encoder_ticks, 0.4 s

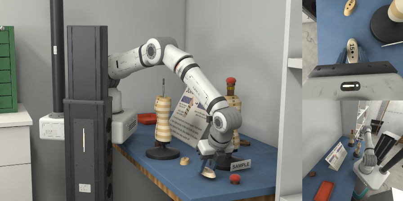R joints 131 67 60 9 84 13, -302 -466 32, 45 28 -85, 54 -84 0, 36. Torso joints 486. Base. Camera -1707 -550 495, 97 19 -17, 19 -98 1
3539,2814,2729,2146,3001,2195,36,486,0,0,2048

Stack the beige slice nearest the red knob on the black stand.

3538,2648,2909,2146,2987,2194,26,486,0,0,2048
